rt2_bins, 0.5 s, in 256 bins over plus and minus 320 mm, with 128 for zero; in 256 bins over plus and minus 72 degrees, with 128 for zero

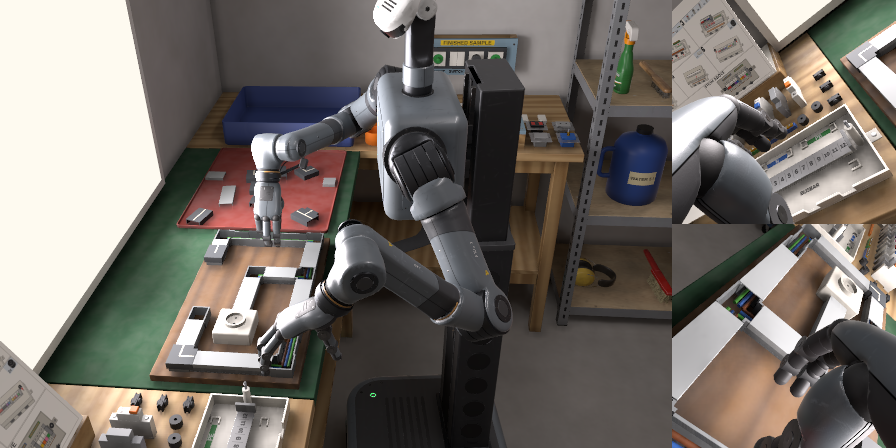R 394 -90 886, 0 -12 -99, 10 99 -12, 48, tips 17 15 124, 27 80 125, 6 79 125, -13 40 66. L 298 505 1024, 0 0 -100, -100 0 0, 96, tips 17 13 122, 29 -106 123, 6 -107 125, -18 -107 121. Base. Camera 216 1361 1839, 1 -84 -54, -100 1 -4

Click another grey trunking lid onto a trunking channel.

0 126 70 128 133 128 128 121 128 128 128 128 128 128 128 128 128 128 128 128 128 128 128 128 128 128 0 128 128 128 128 128 128 128 128 128 128 128 128 128 128 128
